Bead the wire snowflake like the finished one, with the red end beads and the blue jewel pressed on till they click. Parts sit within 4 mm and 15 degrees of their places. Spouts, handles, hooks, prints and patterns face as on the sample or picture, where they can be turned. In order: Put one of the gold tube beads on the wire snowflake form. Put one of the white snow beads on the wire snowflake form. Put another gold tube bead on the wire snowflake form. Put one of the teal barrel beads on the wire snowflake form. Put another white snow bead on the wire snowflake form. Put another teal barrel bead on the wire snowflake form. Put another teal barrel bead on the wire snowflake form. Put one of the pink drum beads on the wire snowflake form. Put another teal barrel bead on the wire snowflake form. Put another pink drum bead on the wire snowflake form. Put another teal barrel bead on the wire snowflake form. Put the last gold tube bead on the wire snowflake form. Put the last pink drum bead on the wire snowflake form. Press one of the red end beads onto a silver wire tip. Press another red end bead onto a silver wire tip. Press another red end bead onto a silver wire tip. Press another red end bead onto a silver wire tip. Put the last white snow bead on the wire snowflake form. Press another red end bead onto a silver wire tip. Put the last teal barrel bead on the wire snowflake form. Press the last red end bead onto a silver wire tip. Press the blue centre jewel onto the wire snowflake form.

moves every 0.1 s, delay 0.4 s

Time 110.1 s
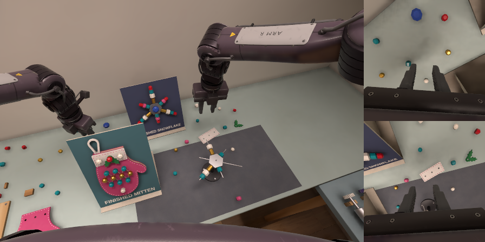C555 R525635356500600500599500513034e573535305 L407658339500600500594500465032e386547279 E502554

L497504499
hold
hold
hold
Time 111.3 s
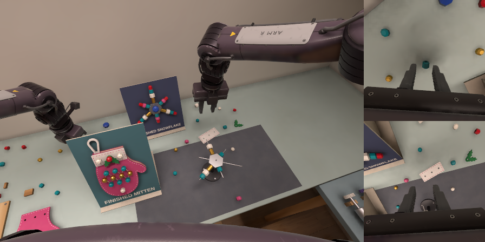C556 R525634356500600500599500513034e573535305 L396669337500600500595500468032e385554278 E502554

hold
hold
hold
R498504497
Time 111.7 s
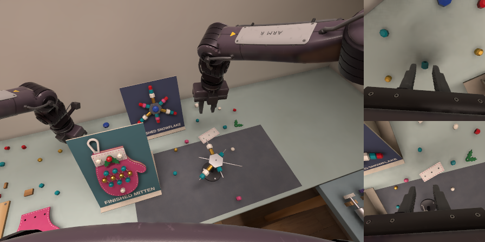C556 R525634356500600500599500513034e573535305 L396669337500600500595500468032e385554278 E502554

R493512494
R487523491
R481532488
R477539485
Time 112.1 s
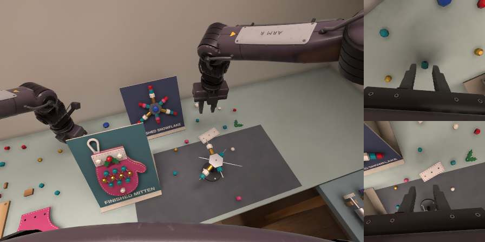C556 R525634356500600500599500513034e573535305 L396669337500600500595500468032e385554278 E502554

R476542484
R478541486
R481537488
R487528491
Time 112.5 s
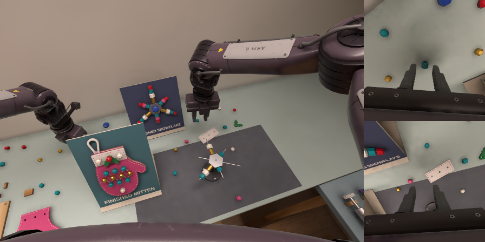C556 R518646352500600500599500513034e569540306 L396669337500600500595500468032e385554278 E502554

R492520493
R497512497
R500507498
hold
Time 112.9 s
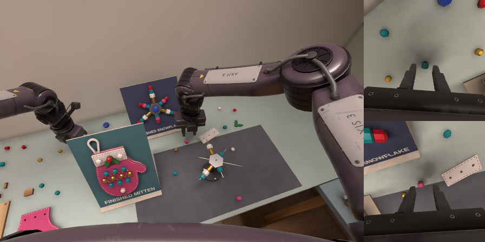C556 R509664346500600500599500513034e560553308 L396669337500600500595500468032e385554278 E502554

R501500498
hold
hold
hold
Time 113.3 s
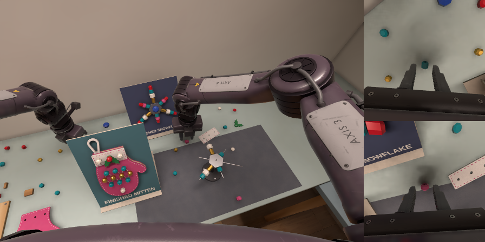C556 R507669345500600500599500513034e557557307 L396669337500600500595500468032e385554278 E502554

hold
R502499499
hold
hold
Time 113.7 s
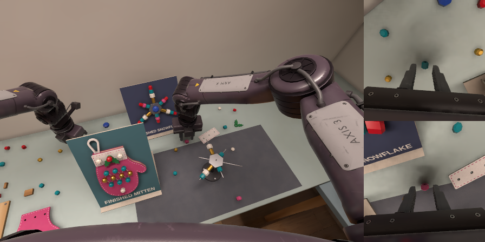C555 R507669345500600500599500513034e557557307 L396669337500600500595500468032e385554278 E502554

hold
hold
hold
hold
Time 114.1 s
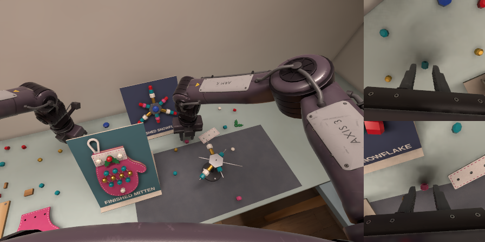C556 R507669345500600500599500513034e557557307 L396669337500600500595500468032e385554278 E502554

hold
R502504498
R502509498
R501513499
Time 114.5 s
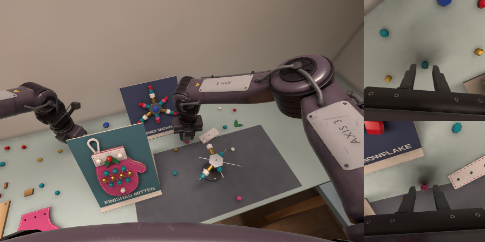C556 R507669345500600500599500513034e557557307 L396669337500600500595500468032e385554278 E502554

R500514500
R500511498
R501506498
R502502499
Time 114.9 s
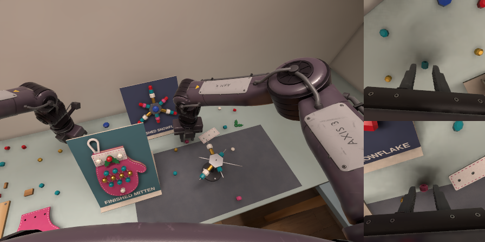C555 R508672345500600500599500513034e557559307 L396669337500600500595500468032e385554278 E502554

hold
hold
R501499499500500500466
hold
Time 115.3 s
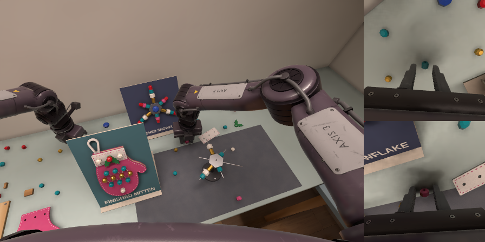C556 R507676345500600500599500513034e555562306 L396669337500600500595500468032e386554278 E502554

hold
hold
hold
hold
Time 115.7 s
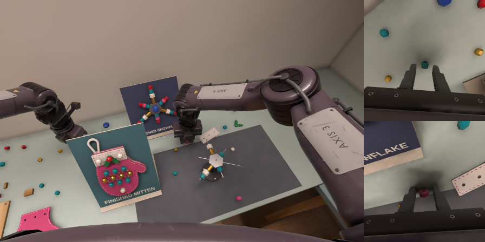C555 R508676345500600500599500513034e555562307 L396669337500600500595500468032e385554278 E502554

hold
hold
hold
hold
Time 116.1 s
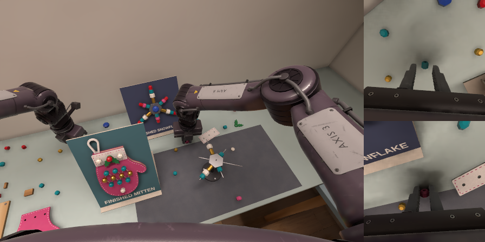C555 R508676345500600500599500513017e555562307 L396669337500600500595500468032e385554278 E502554

hold
hold
hold
R501492498
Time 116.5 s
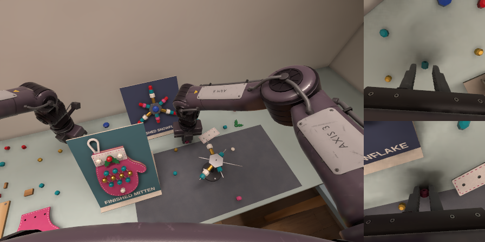C556 R508676345500600500599500513017e555562307 L396669337500600500595500468032e385554278 E502554

R503483498500501500500
R511472497500505500500e513480503
R520465494500511500500
R531465491500518500500
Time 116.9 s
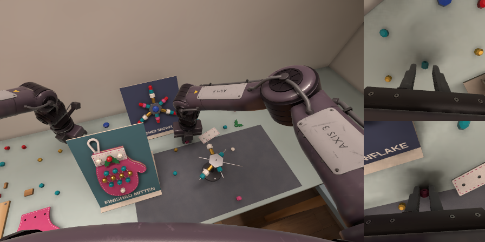C556 R508676345500600500599500513017e555562306 L396669337500600500595500468032e385554278 E502554

R540469489500524500500
R544474488500527500500 L501498499
R545478487499528500500
R544481485499528500500
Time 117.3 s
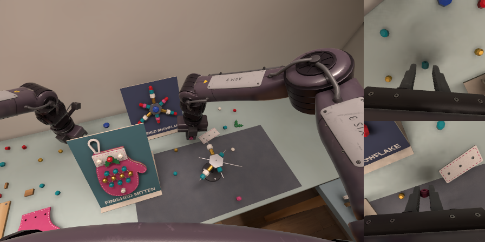C556 R514664344500600500600500501017e563555307 L397670337500600500595500468032e386554278 E502554

R542483484500526500500e540492482
R537489481500521500500e534493482
R529494480500516500500
R517501480499510500500
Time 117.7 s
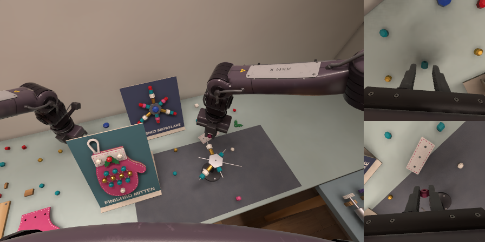C555 R532653339500600500592500460017e584548303 L396669337500600500595500468032e385554278 E502554

R506505483499506499500
R499506487
R497505492
hold
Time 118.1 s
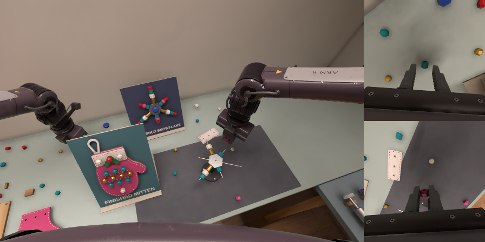C555 R546649331500600500576501435017e600546295 L396670337500600500595500468032e385554278 E502554

hold
hold
hold
hold
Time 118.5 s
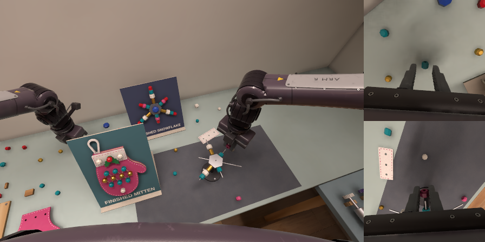C555 R546652327501600499574499433017e603548294 L396670337500600500595500468032e385554278 E502554

hold
hold
hold
hold
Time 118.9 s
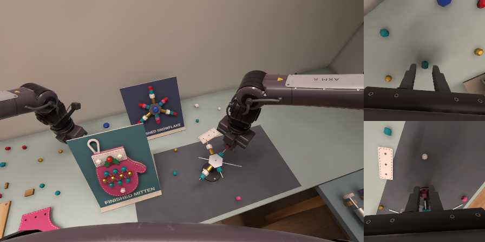C555 R546652327501600499574499433017e602548294 L396670338500600500595500468032e385554278 E502554

hold
hold
hold
hold
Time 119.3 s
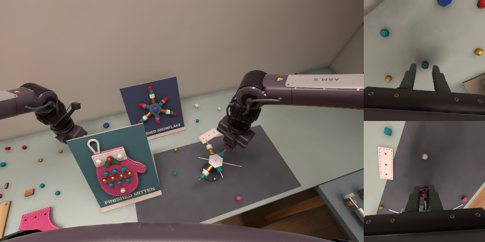C555 R546652327501600499574499433017e602548294 L396670337500600500595500468032e385554278 E502554

R499500497 L501503499
R498500496 L502508499
R497500495 L502512498
R497499495 L502513498
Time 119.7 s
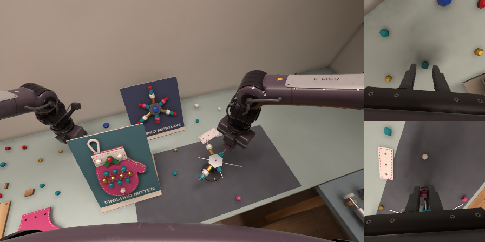C555 R546652327501600499574499433017e602548294 L396670337500600500595500468032e385554278 E502554

R497499495 L502510499
R497500495 L501506499
R497500494
R496499494 L501499499500500500468
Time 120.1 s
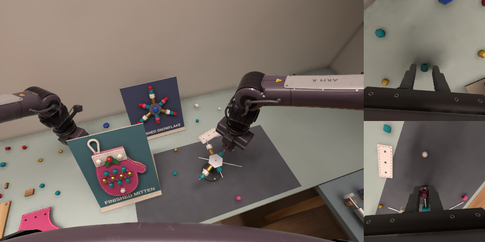C555 R545652325501600499574499433017e602548294 L396674337500600500595500468032e386556279 E502554

R496499493
R495500493
R496500494500500501500
R497499495500500501510
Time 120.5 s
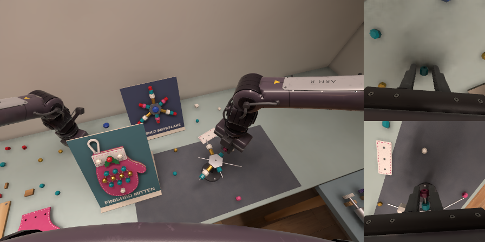C555 R543652323501600499574499433017e602548295 L396677337500600500595500468032e387558280 E502554

hold
hold
R501500499
hold
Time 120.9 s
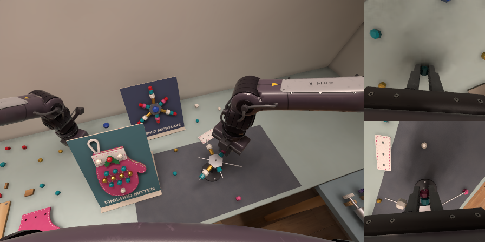C555 R541652321500600499574500433017e601549295 L397677337500600500595500468015e387558281 E502554

hold
hold
hold
hold
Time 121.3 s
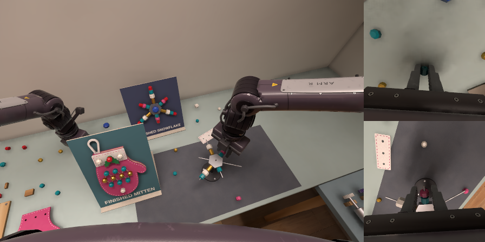C555 R541652321500600499574500433027e601549295 L397677337500600500595500468015e387558281 E502554

hold
hold
hold
hold
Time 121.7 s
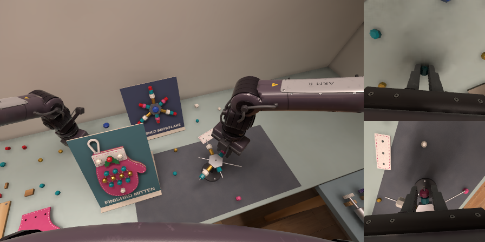C555 R541652321500600499574500433027e601549295 L397677337500600500595500468015e387558281 E502554

hold
hold
hold
R501496498 L501491499
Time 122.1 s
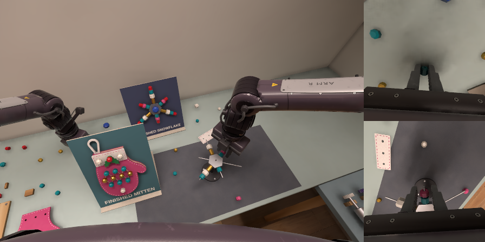C555 R541652321500600499574500433027e601549295 L397677337500600500595500468015e387558281 E502554

R501491498 L504481499
R502486495 L516469500500498500500
R504483490500503500507 L530462501500496500500
R508483483501512500500 L545463502500494500500
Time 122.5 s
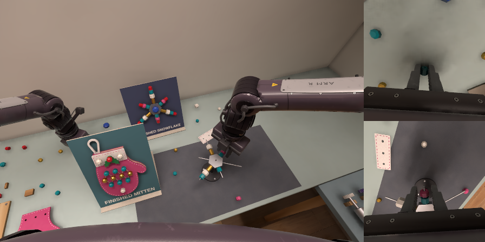C555 R541652321500600499574500433027e601549295 L397676337500600500595500468015e387558281 E502554

R510485477500521500500e513494489 L556469503499493500500
R512488472500529500500e514497487 L562477504499492500500
R513490470500535500500e517501484 L564482504500491500500
R513493469500538500500e517503483 L565486504500490500500e529498531
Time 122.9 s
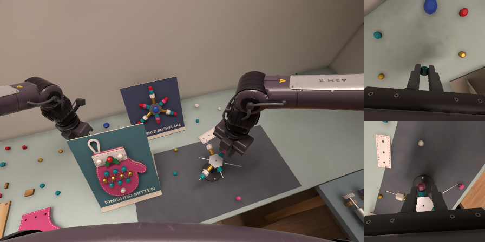C555 R542645318500600500571500430027e604546293 L406663338500600501596500472015e385553278 E502554

R512496470500539500500e516503484 L566488504500489500500e533498531
R511502471499540500500 L566490504500489500500
R510508472499541500500 L565492503500489500500
R509515476500541500500 L566493503500489500500
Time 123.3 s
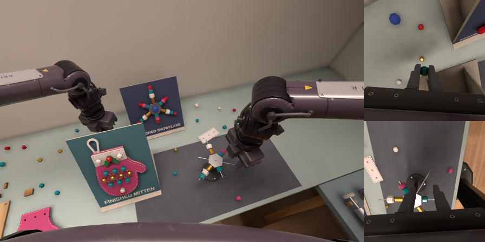C555 R546640306500600500532500405034e611544287 L432653341500600500599500485015e391550286 E502554

R508520480500540500500 L566493502500489500500e550502526
R506525484500540500500 L566494501500490499500e553494522
R504529487500540500500 L565495501501490499500e555497518
R503531491500539500500 L565497499500490500500e560497514
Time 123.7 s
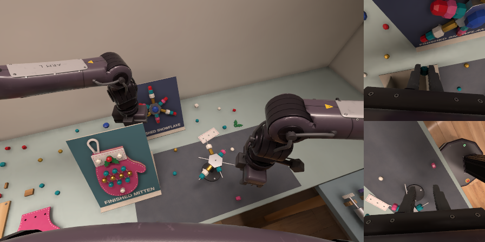C555 R551642294500600500471500404034e617548280 L461649343500600500600500502015e406551299 E502554

R502532493500536500500 L564500497500491500500e562500508
R501530495500530500500 L562501496501492500500e559507503
R500525497500522500500 L557502493501493499500e553509499
R499519498500512500500 L543506489500495499500
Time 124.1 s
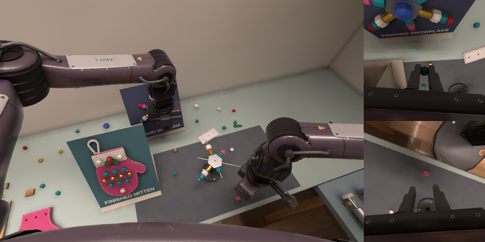C555 R553655288500600500422500438034e619556276 L490648344500600500598500517015e428552308 E502554

R498513498500504500500e496504504 L527507488500497500500
L514505490
R498501500 L505504493
L501502495
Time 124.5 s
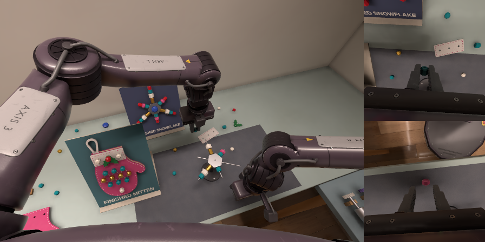C555 R554666286500600500403500474034e618562276 L516648342500600500596500529015e453551310 E502554

hold
hold
hold
hold
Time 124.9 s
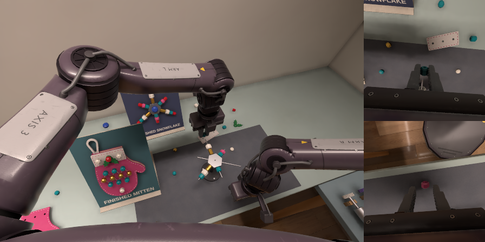C555 R554669287500600500403500476034e618563277 L523651339500600500595500530015e461554309 E502554

L498499499
R498499499 L496500499
R497499500 L496500499
hold
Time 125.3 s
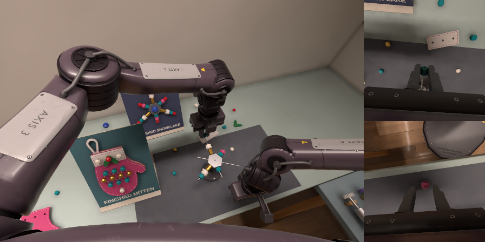C555 R554669287500600500403500476034e618563277 L523651338500600500595500530015e461554309 E502554

hold
hold
hold
hold
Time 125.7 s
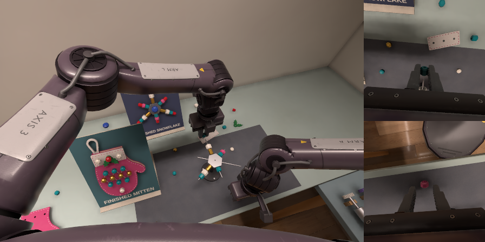C555 R553669287500600500403500476034e617563277 L522651338500600500595500530015e460554309 E502554

hold
hold
hold
hold
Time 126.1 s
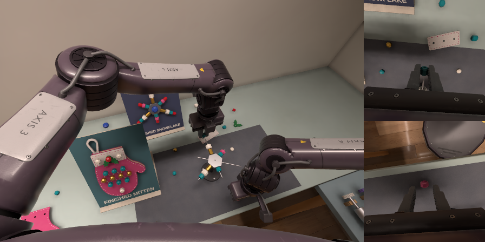C555 R553669287500600500403500476034e617563277 L522651338500600500595500530015e460554309 E502554

hold
hold
hold
hold
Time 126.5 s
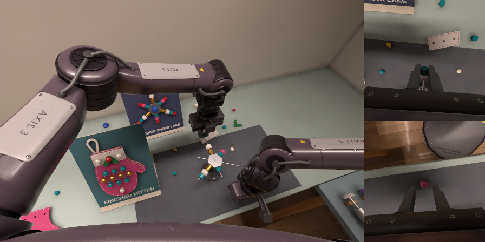C555 R553669287500600500403500476034e617563277 L522651338500600500595500530015e460554309 E502554

R499504499500501500500 L499498496
R499509499 L500498494
R499513499500501500500 L501499494
R499514499 L501499493
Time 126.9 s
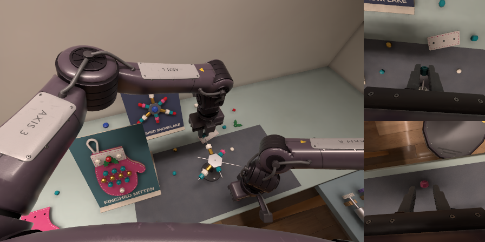C555 R553669287500600500403500476034e617563277 L522651338500600500595500530015e460554309 E502554

R499511500501501500500 L501499493
R499506500 L500499494
R499502499 L500499492
R499500499500500500466 L501499491
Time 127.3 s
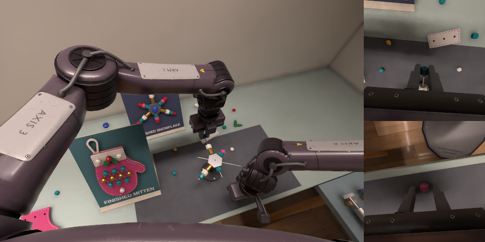C555 R553674287500600499403500477034e617565278 L523651337500600500595500530015e460554309 E502554

L502499490
L502499489
L501499491
L501499494500500499510
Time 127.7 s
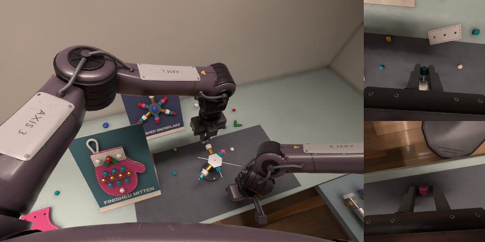C555 R553677287500600500403500478034e616567278 L524651334500600500595500530015e460554309 E502554

L500499496
L499499498500500500500
hold
hold
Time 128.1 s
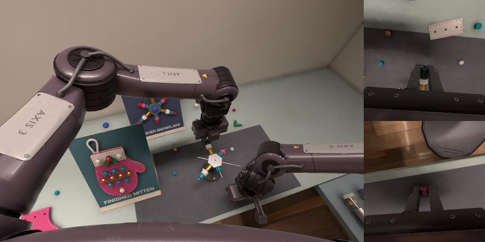C555 R553677287500600500403500478017e616567278 L525651330500600500595500530015e459554309 E502554

hold
hold
hold
hold
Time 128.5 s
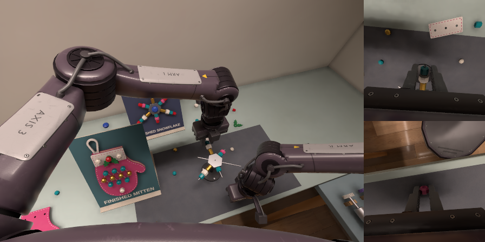C555 R553677287500600500403500478017e616567278 L525651330500600500595500530025e459555309 E502554

hold
hold
hold
hold
